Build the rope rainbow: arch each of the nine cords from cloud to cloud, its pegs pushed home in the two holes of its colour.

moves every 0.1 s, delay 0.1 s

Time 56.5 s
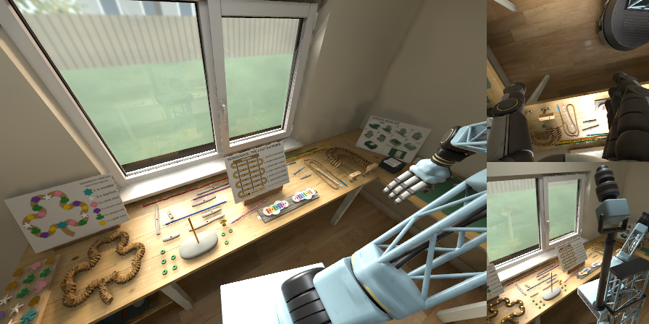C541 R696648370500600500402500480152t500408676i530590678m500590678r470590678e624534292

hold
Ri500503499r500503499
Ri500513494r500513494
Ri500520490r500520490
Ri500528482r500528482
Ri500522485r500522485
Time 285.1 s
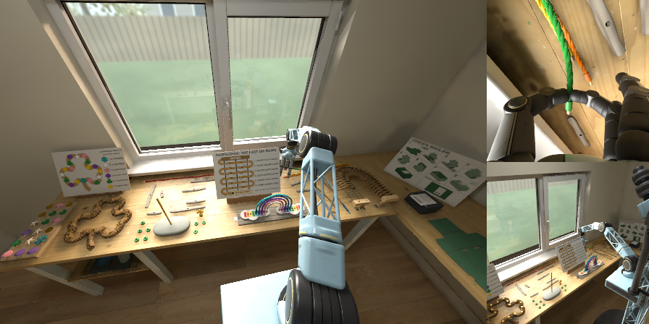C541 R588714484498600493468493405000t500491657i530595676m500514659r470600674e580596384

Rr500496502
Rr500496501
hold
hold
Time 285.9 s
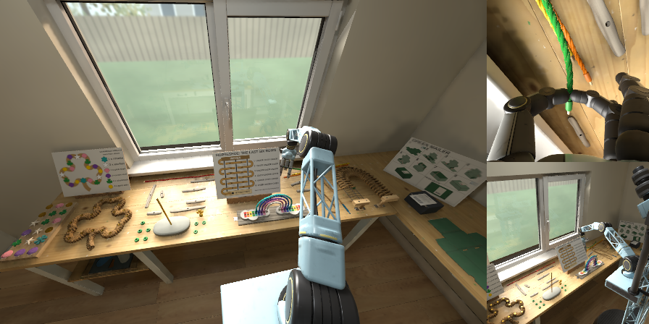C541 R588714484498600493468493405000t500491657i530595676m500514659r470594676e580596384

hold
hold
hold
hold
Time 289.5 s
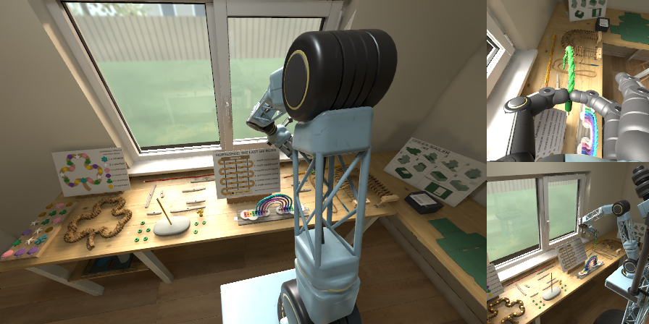C541 R569628425571567524531501405000t500490658i530595676m500513659r470594676e539518314

R471532456500494496500
R469537464502497493500
R468541475503499490500
R471541481504501488500
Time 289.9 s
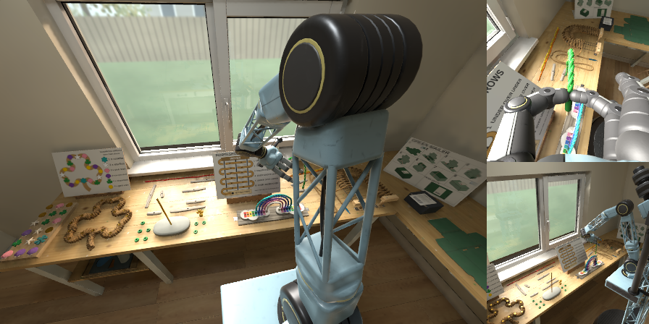C541 R555643404573560533541500409000t500490658i530595676m500513659r470594676e532517310

R472540485504502488500
R473538487504503488500
R474536488504503488500
R476535489504502488500e449538532
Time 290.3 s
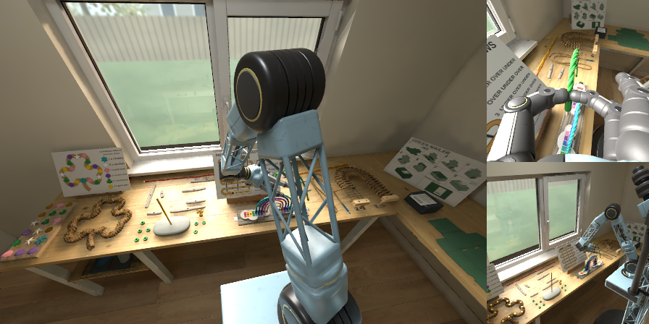C541 R544657398582546534539499408000t500490658i530595676m500513659r470594676e518526323

R477535489504502489500
R477535489504502489500
R479535490504502489500
R481536492504502489500
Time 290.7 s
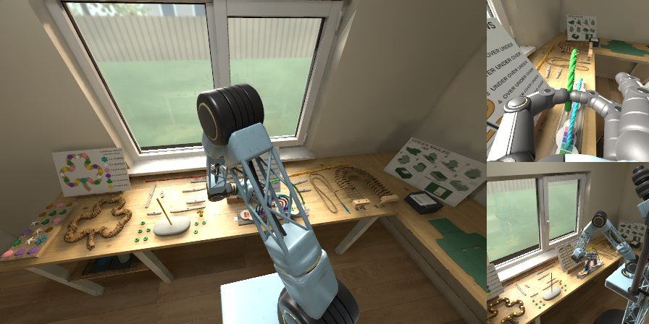C541 R535672393589530534536499407000t500490658i530595676m500513659r470594676e497544336

R482536492504502489500
R483537492504502490500
R485538492504501490500
R487538493503501492500
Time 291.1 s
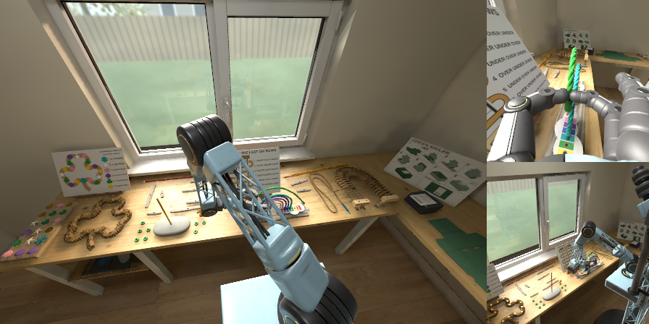C541 R527687390594513533533499406000t500490658i530595676m500513659r470594676e479566344

R491534495502501495500
R495526497501500497500
R498517499
R498511500
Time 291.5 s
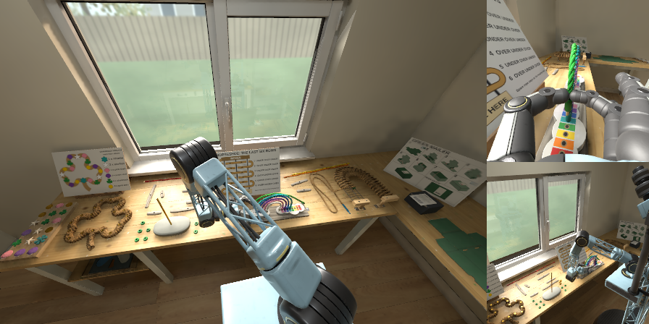C541 R522701387595503532532499405000t500490658i530595676m500513659r470594676e468585348

hold
hold
hold
R500501499
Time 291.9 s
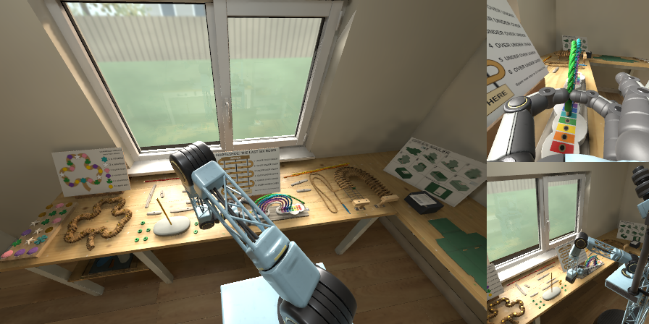C541 R522704387595503532532499405000t500490658i530595676m500513659r470594676e467588348

R497504498501500501500
R495506497
R498506498
R502506500
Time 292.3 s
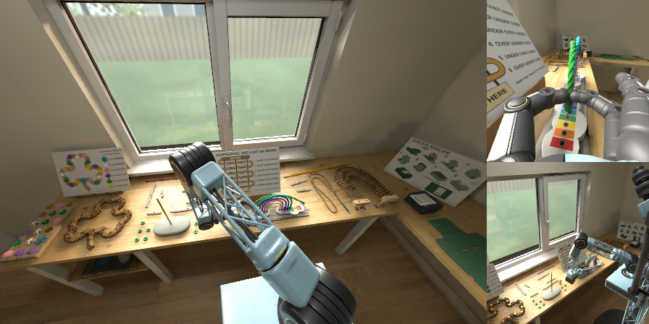C541 R521705387595504532532501405000t500490658i530595676m500513659r470594676e466589348

R504505501
R504505501
R504504501
R503503501
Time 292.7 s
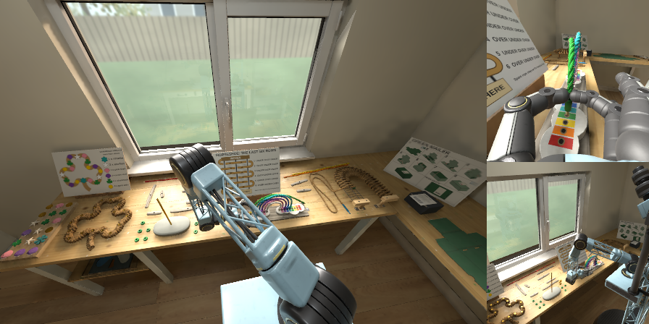C541 R522708387595504532532500405000t500490658i530595676m500513659r470594676e466591349

R502502501
R502502500
R501504500
R500504500
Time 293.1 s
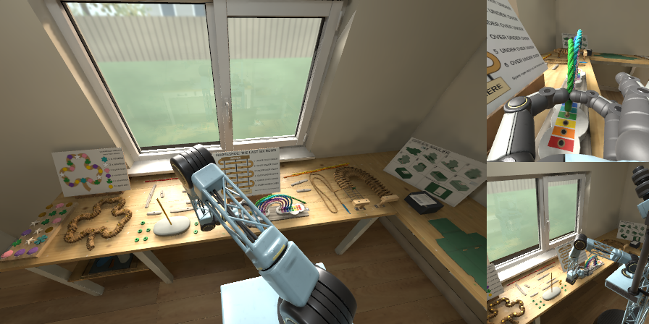C541 R523709387595504532532501405000t500490658i530595676m500513659r470594676e466592349

R499503500
hold
hold
hold
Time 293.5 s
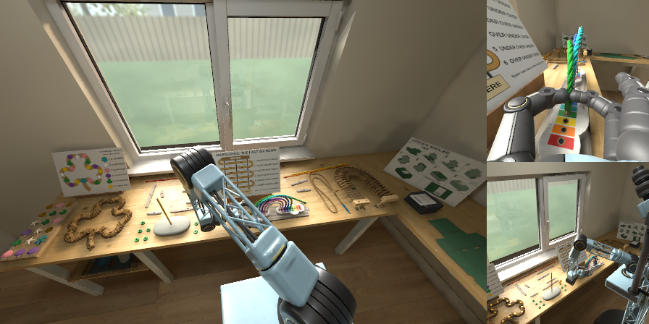C541 R523710387595504532532501405000t500490658i530595676m500513659r470594676e466593350

R499501500
R498502500499500501500
R497503499
R497504499499500502500
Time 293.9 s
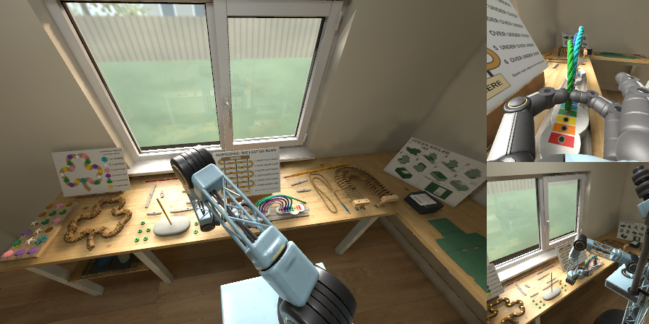C541 R522710387595505532532500405000t500490658i530595676m500513659r470594676e466593350

R497506500
R498506500t500514491i500499500m500477486
R499508500t500515490m500477485
R499509500t500514491i500501500m500478487r500501500
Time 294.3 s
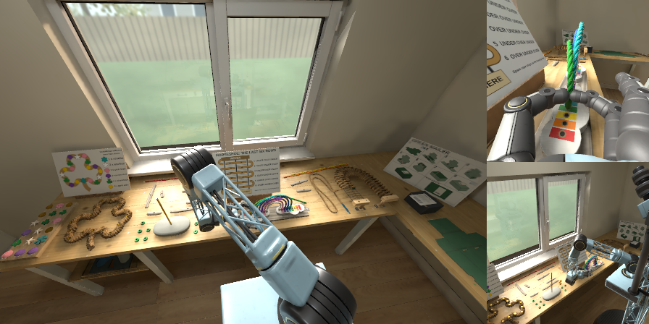C541 R521712387595506532532500405000t500490658i530594676m500513660r470594676e466594350

R500508500t500512492i500503499m500481489r500503499
R500506500t500509494i500506498m500485491r500505498
Rt500507496i500507496m500488494r500507497
Rt500505497i500509495m500491496r500509495
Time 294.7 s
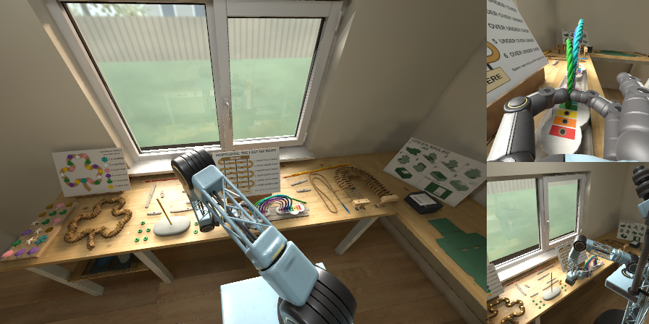C541 R521713387595506532532500405001t500490658i530598675m500514660r470597675e466595351

Rt500503498i500510494m500494497r500511494
Ri500511494r500511493
R500505500t500505497i500509494r500510494
Ri500506496m500491496
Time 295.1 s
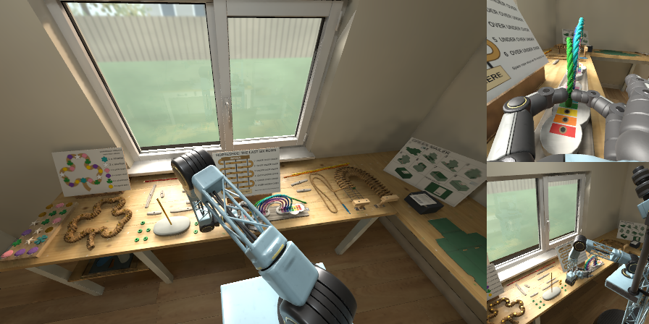C541 R521714387595506532532500405004t500489659i530610668m500516661r470610668e466595350

Rt500506497r500503498
Rt500506496m500490495
hold
R501502500t500501497i500503498m500495496r500503498
Rt500491500i500508494m500503498r500508494
R500500500t500486500i500510492m500508499r500510492
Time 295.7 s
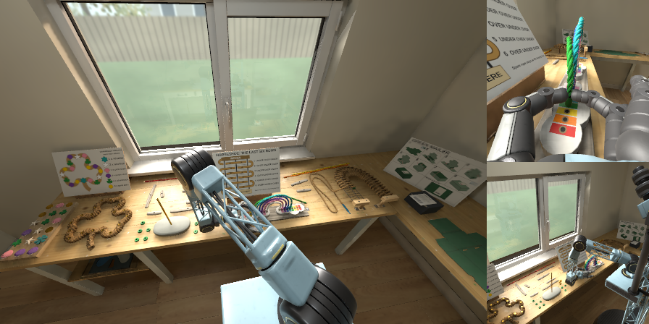C541 R521714387595506532532500405005t500487658i530617664m500516660r470617663e465596350

R500499500t500485500i500508493m500509500
R500497500t500490500
R499497499r500502498
R496497498t500499500
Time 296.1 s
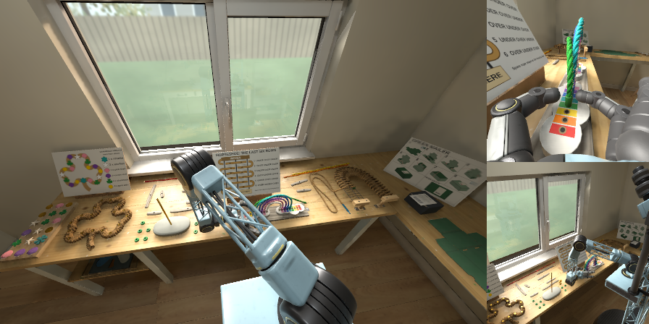C541 R521714387595506532532500405026t500474658i530624657m500524660r470624658e466595350

R494495497500501501500
R493488496499505503500
R494479495499510505500
R501469495499516509500
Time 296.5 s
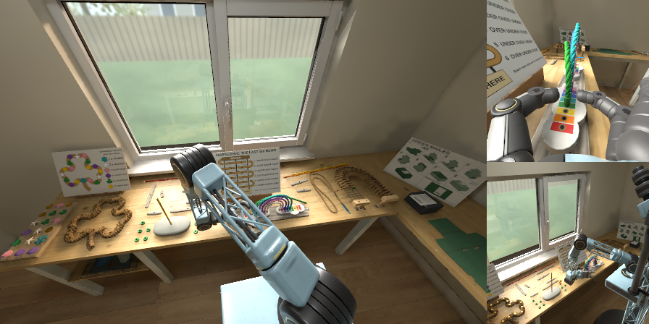C541 R518710385596509527528500404027t500474658i530624657m500525660r470624657e467592349

R508462495499522514500
R516459496499525517500
R520460497500526518500
R523462498501526518500
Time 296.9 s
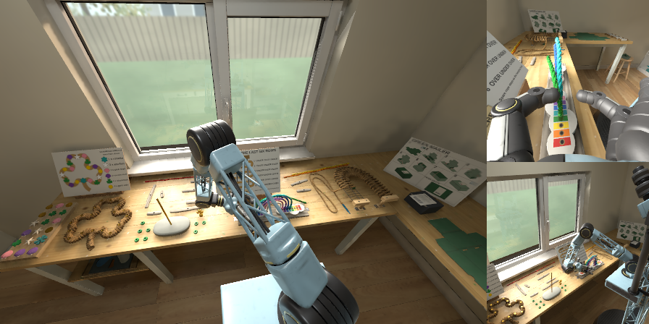C541 R522695382596529498497501400027t500474658i530625657m500525660r470625657e483571351

R529463499503527519500m500499500
R534464500505528520500
R537467501508530520500e564454483
R541470503510531519500e550460476
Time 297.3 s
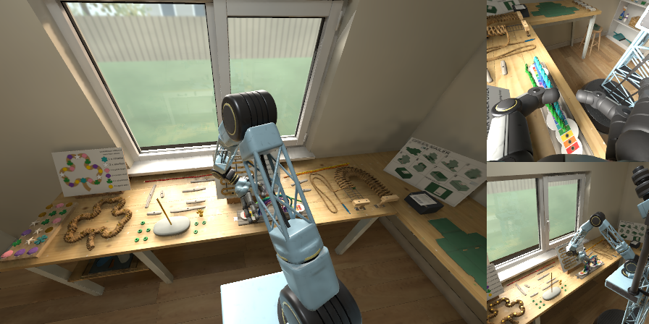C541 R534680381576555466459500409027t500474658i530625657m500524660r470625657e510548349

R545473505511532517500e546466476
R550478508511534515500e550476485
R555484512510537512500
R560493516508540508500
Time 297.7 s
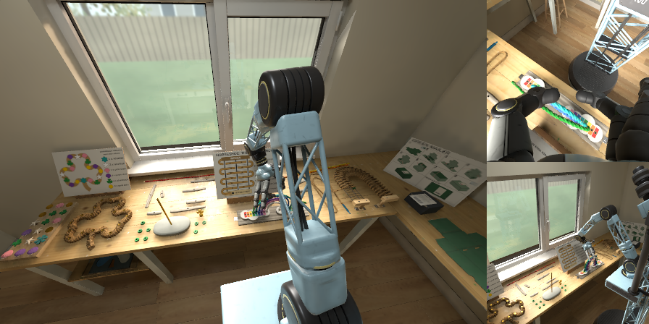C541 R553670384539576449421499438026t500474658i530625657m500524660r470625657e531534341

R563502519505542504500
R564512522502542502500
R562520524501540501500
R558529525501539501500
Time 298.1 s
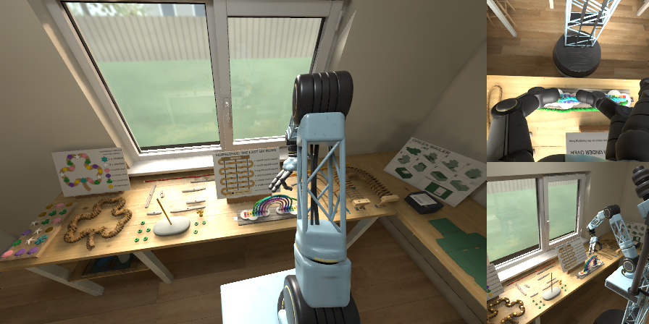C541 R578672392500581442400496494026t500474658i530625657m500524660r470625657e551537348

R554536526501538501500
R549541526500536501500e545543531
R543545525501535500500e542543527
R535547523501533500500
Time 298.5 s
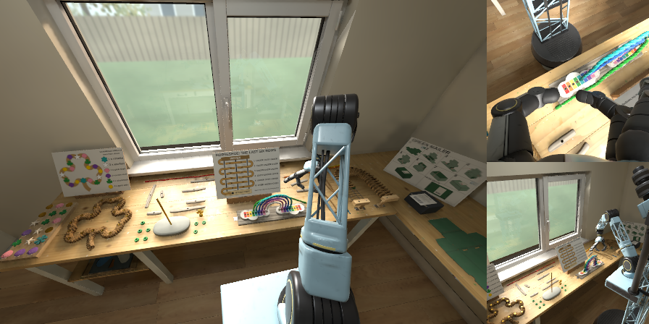C541 R599687404469581450412495548026t500474658i530625657m500524660r470625657e571554362

R530545520501531500500
R521540515502526500500
R513533511502520500500
R505522507501513500500
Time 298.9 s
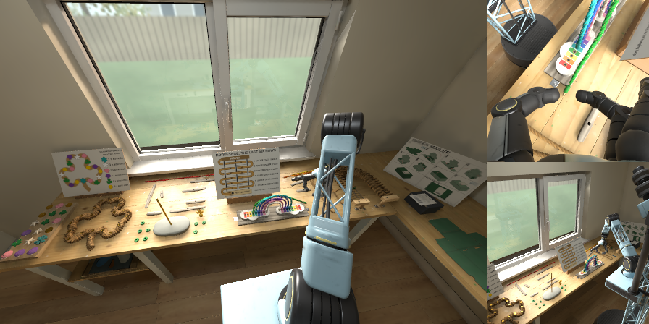C541 R610705412451581468439495579026t500474658i530625657m500524660r470625657e587570369

R502514504501507500500
R499507501
R499503500501501499500
hold
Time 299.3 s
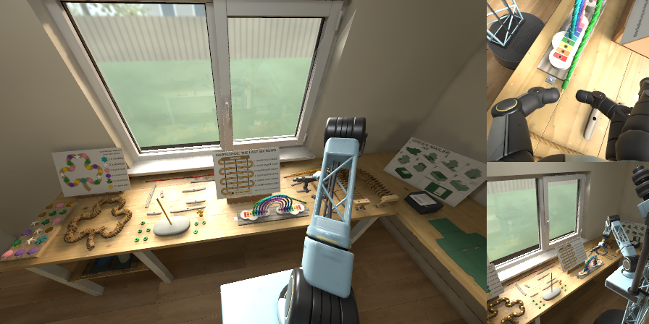C541 R611710414448581473447494585026t500474658i530625657m500524660r470625657e592574370

hold
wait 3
R499500499
hold
hold
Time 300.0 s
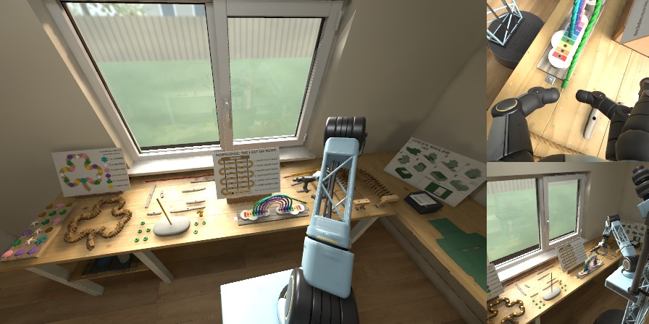C541 R611710414449582473447494585026t500474658i530625657m500524660r470625657e591574370

hold
R498503499
R495506498
R490511496501499499500
R487514495e490501504
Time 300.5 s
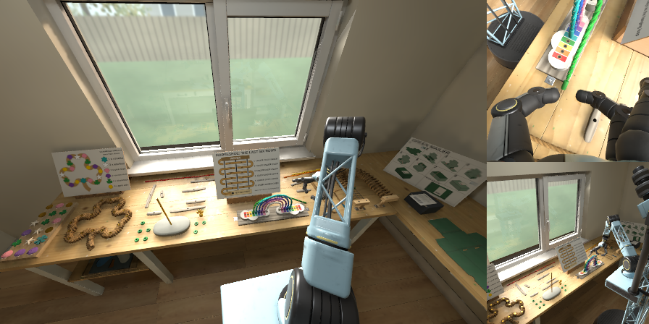C541 R610712414449581473447494585026t500474658i530625657m500524660r470625657e591574370

R486516494501499499500
R487517494501499499500
R489515494501499499500
R491513496
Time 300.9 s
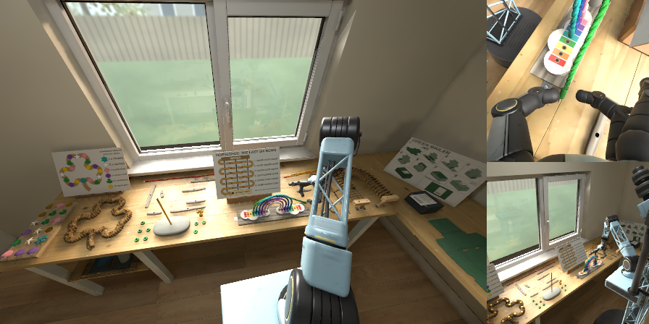C541 R604718411450583474446494584026t500474658i530625657m500524660r470625657e588575372

R494510497
R496506498
R498502499
hold
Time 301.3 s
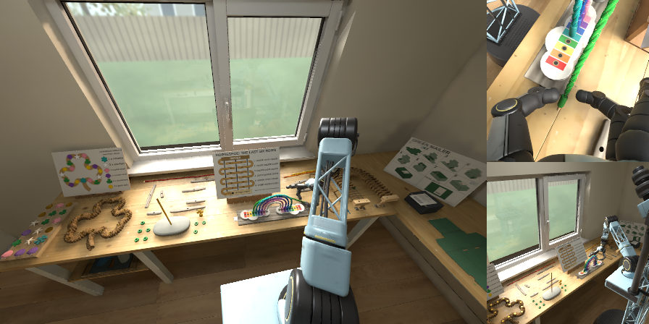C541 R601723410451583474445494584026t500474658i530625657m500524660r470625657e587576373

hold
R500500500
hold
R500500500495508497500t500503500m500497500
R500501500485524491500t500505500m500495500
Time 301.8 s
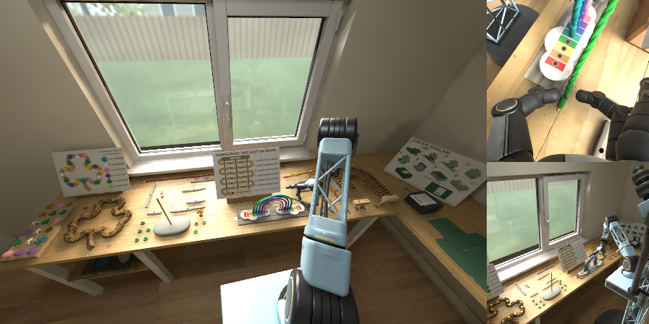C541 R601723410451583474446495584026t500474658i530625657m500524660r470625657e587576373

R500501501484527490500
R499500500491514495500t500504500m500495500
R501502499497504498500t500503500m500495500
Rt500503500m500495500
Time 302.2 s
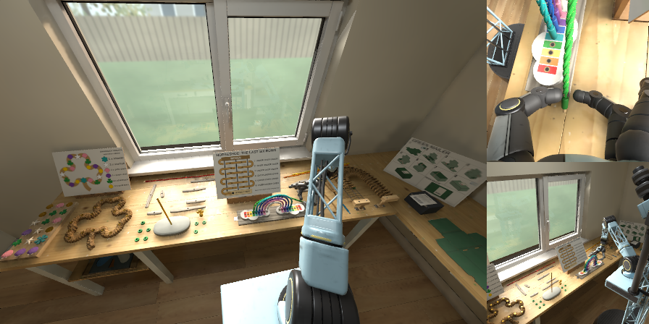C541 R601722410452584475471512595016t500479658i530625657m500518660r470629653e582576375

R500502499t500504499m500495500
Rt500504499m500495500
Rt500504499m500495500
Rt500504500m500495500
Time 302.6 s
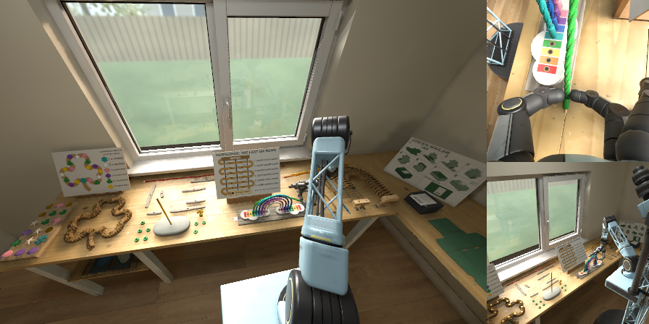C541 R601723410452584476472512595007t500482658i530625657m500512660r470629653e582576374

Rt500504500m500495500
Rt500505500m500494500
Rt500507496i500497503m500489494r500495505
Rt500513492i500495505m500480487r500493507
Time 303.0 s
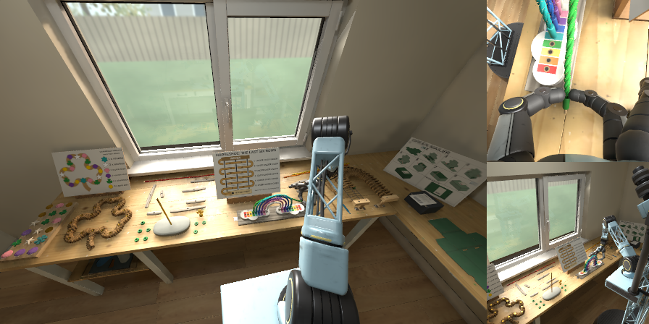C541 R601723410452584475472512595005t500483660i530625657m500511662r470629653e582576374

R499498499497500501500t500519487i500493506m500472479r500492507
R496492498497501503500t500518488i500492506r500493507
R491481496497501507500t500517489i500492506m500474482r500493506e501495497
R486468495497502511500i500492506r500493506
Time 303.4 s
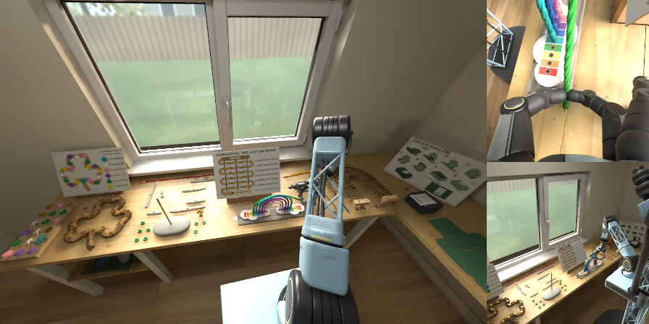C541 R600720409450583475472512595000t500485658i530616664m500509660r470623658e582575374

R483459493497503516500t500515490i500492505m500477484r500491508
R481456490497505521500t500517489i500492505m500475482r500490508
R481461487497506527500i500492505
R481471485496507532500i500492505r500494504e539514493
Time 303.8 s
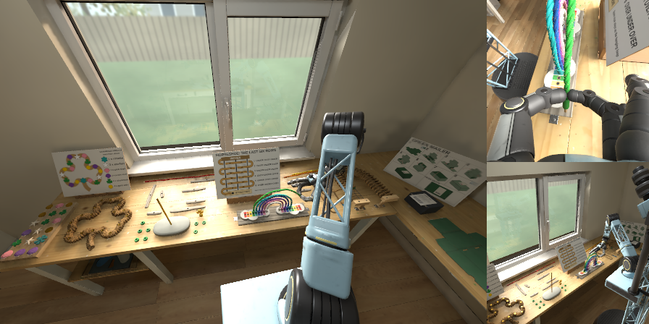C541 R592703406430567475475509596000t500485658i530607670m500509660r470612668e587569369

R483487484496508534500i500492505
R484502484497508535500i500494503m500474482r500497502
R487513485498507532500r500497502
R489519487499505527500
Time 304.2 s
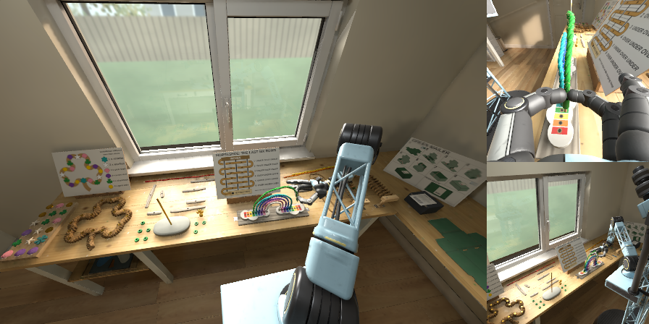C541 R584698400406527481482504598000t500486658i530599675m500509660r470607671e604579367

R491518491500503519500i500498501r500499500e533543498
R495515495501502511500i500497501e527529494
R499508497501501505500e517515494
R499504499t500516490i500497501m500476483r500496502
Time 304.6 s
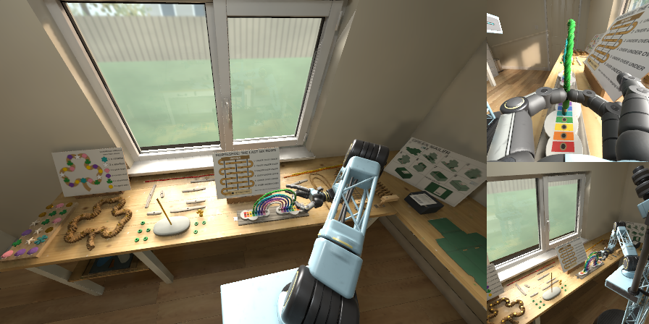C541 R581705396401504485485500599000t500486658i530595676m500508660r470605672e619598366

Rt500512493i500496501m500481488r500493504
Rt500509495i500495502m500486492r500492504
Ri500498501
Ri500501500
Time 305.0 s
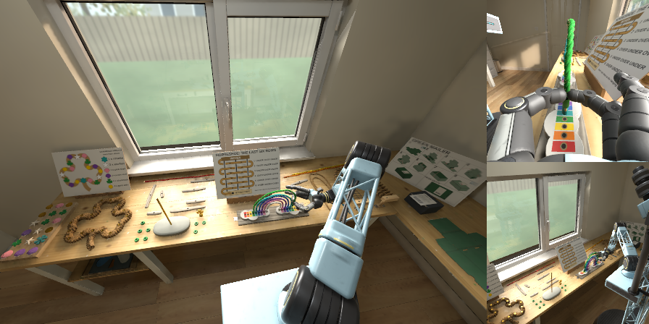C541 R581705396401503485485500599001t500485659i530591677m500509661r470598675e620598366

Ri500503499r500498501
hold
Rr500498500
R503501500r500499500
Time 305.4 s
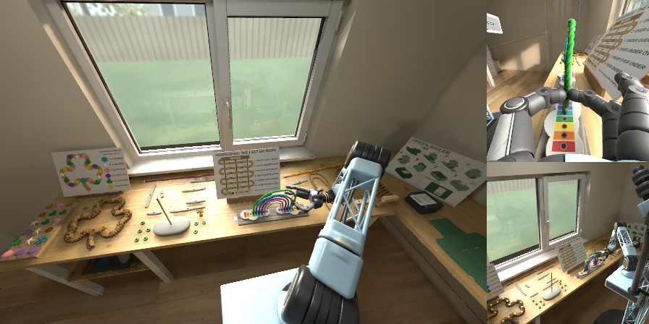C541 R581705396401504485485500599001t500485659i530593677m500509662r470596676e620598366

R507503500r500499500
R509504501
R509504501499501500500
R504504500
